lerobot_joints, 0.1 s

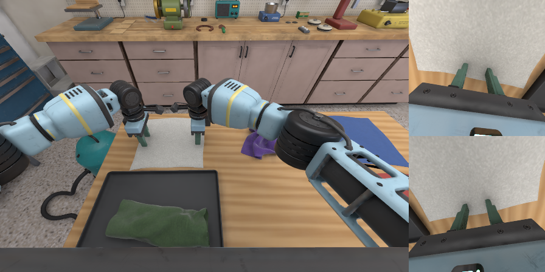R joints 99 -3 -85 49 79 -84 -39, 585 26 876, -1 4 -100, 100 2 -1, 39. L joints 95 35 -80 77 77 -87 -47, 578 236 874, 0 0 -100, -100 -2 0, 41. Torso joints 446. Base. Head 0 49. Camera 169 0 1357, 66 0 -75, 0 -100 0
{"right_j1.pos": 99.5, "right_j2.pos": -3.1, "right_j3.pos": -85.5, "right_j4.pos": 48.6, "right_j5.pos": 78.8, "right_j6.pos": -84.3, "right_j7.pos": -39.4, "right_grip.pos": 35, "left_j1.pos": 95.4, "left_j2.pos": 35.0, "left_j3.pos": -80.5, "left_j4.pos": 77.3, "left_j5.pos": 77.1, "left_j6.pos": -86.9, "left_j7.pos": -47.5, "left_grip.pos": 37, "t1.pos": 446.4, "forward.pos": 0.0, "left.pos": 0.0, "turn_left.pos": 0.0, "pan.pos": -0.1, "tilt.pos": 48.7}

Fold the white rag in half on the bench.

{"right_j1.pos": 99.1, "right_j2.pos": -3.5, "right_j3.pos": -85.6, "right_j4.pos": 47.8, "right_j5.pos": 78.6, "right_j6.pos": -83.9, "right_j7.pos": -39.8, "right_grip.pos": 35, "left_j1.pos": 95.2, "left_j2.pos": 34.8, "left_j3.pos": -80.7, "left_j4.pos": 77.2, "left_j5.pos": 76.6, "left_j6.pos": -86.5, "left_j7.pos": -47.4, "left_grip.pos": 37, "t1.pos": 446.3, "forward.pos": 0.1, "left.pos": 0.0, "turn_left.pos": 0.0, "pan.pos": 0.0, "tilt.pos": 48.6}
